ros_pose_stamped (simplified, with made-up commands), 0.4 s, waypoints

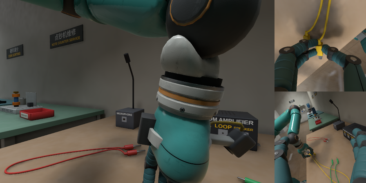R 482 -215 343, 19 98 -7, 94 -20 -29, 126, tips 0 -75 146, 12 74 147, -12 74 147. L 339 102 42, 8 23 -97, -87 -46 -18, 5, tips 0 10 143, 12 -12 145, -12 -12 145. Base. Head 29 2. Camera 181 44 206, 87 48 -3, 48 -88 0
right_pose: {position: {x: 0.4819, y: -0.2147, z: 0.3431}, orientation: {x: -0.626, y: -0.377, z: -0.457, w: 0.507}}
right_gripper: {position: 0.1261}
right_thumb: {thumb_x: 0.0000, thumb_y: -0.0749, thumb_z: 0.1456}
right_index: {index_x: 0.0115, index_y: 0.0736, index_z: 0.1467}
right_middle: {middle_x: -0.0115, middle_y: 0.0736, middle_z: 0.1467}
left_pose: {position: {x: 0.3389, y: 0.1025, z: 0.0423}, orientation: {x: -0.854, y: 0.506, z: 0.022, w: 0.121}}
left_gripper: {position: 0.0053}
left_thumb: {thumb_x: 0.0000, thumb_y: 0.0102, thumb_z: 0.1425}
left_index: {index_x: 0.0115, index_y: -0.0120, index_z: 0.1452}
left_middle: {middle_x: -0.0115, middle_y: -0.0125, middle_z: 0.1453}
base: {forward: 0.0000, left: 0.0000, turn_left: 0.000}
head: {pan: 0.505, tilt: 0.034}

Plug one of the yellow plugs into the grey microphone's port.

right_pose: {position: {x: 0.4818, y: -0.2147, z: 0.3432}, orientation: {x: -0.627, y: -0.376, z: -0.456, w: 0.506}}
left_pose: {position: {x: 0.3388, y: 0.1027, z: 0.0508}, orientation: {x: -0.855, y: 0.508, z: -0.010, w: 0.102}}
left_gripper: {position: 0.0000}
left_thumb: {thumb_x: 0.0000, thumb_y: -0.0113, thumb_z: 0.1309}
left_index: {index_x: 0.0115, index_y: 0.0062, index_z: 0.1369}
left_middle: {middle_x: -0.0115, middle_y: 0.0066, middle_z: 0.1363}
base: {forward: -0.0004, left: 0.0000, turn_left: 0.000}
